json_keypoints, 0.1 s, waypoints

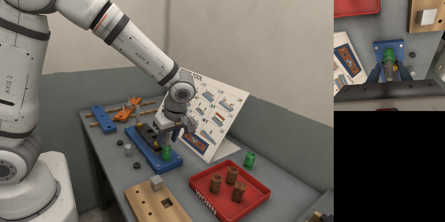R 483 -76 110, 1 27 -96, -100 -1 -1, 46. Base. Camera 187 -529 490, 48 76 -44, 85 -52 4
{"arm": {"points": [482.4, -108.5, 225.9, 516.1, -75.6, 110.8, 450.4, -76.0, 110.1]}, "base": [0.0, 0.0, 0.000]}

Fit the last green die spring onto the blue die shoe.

{"arm": {"points": [490.4, -114.0, 271.4, 526.2, -81.0, 156.3, 456.5, -80.7, 155.8]}, "base": [0.2, 0.0, 0.000]}
